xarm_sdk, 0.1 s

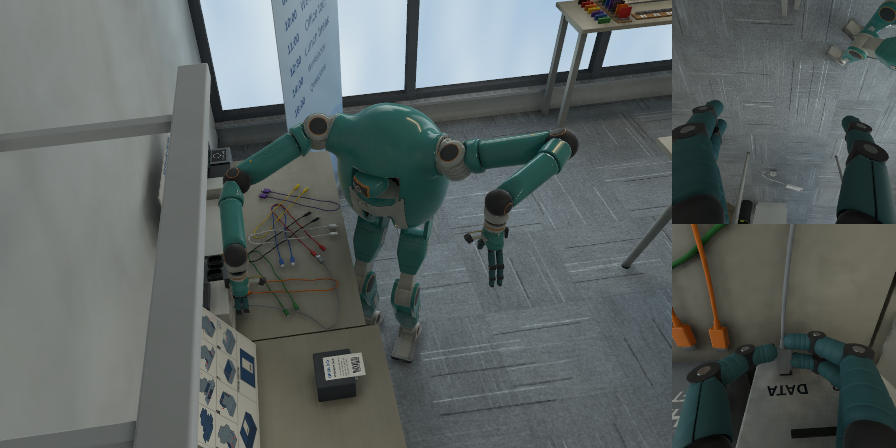R 596 -288 778, 5 -3 -100, 85 52 3, 8, tips 0 -15 130, 12 8 130, -12 13 131. L 331 423 995, 1 1 -100, -86 -51 -1, 126, tips 0 75 145, 12 -74 147, -12 -74 147. Base. Camera 1586 554 2312, -65 -32 -69, -40 92 -5
right.set_servo_cartesian([595.9, -288.1, 777.7, 178.4, 2.8, 121.1])
right.set_gripper_position(57)
right.move_thumb(0.0, -14.9, 129.8)
right.move_index(11.5, 8.0, 130.3)
right.move_middle(-11.5, 13.2, 130.9)
left.set_servo_cartesian([331.2, 422.8, 995.0, -179.3, 0.0, -59.5])
left.set_gripper_position(850)
left.move_thumb(0.0, 75.1, 145.4)
left.move_index(11.5, -74.1, 146.5)
left.move_middle(-11.5, -74.1, 146.5)
base.move(0.0, 0.0, 0.0)

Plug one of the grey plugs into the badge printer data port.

right.set_servo_cartesian([599.3, -294.2, 779.7, 178.4, 2.9, 121.0])
right.set_gripper_position(0)
right.move_thumb(0.0, -3.0, 122.7)
right.move_index(11.5, -0.7, 125.5)
right.move_middle(-11.5, 2.5, 125.2)
left.set_servo_cartesian([331.4, 422.6, 994.8, -179.4, 0.0, -59.5])
base.move(0.1, -0.1, 0.0)
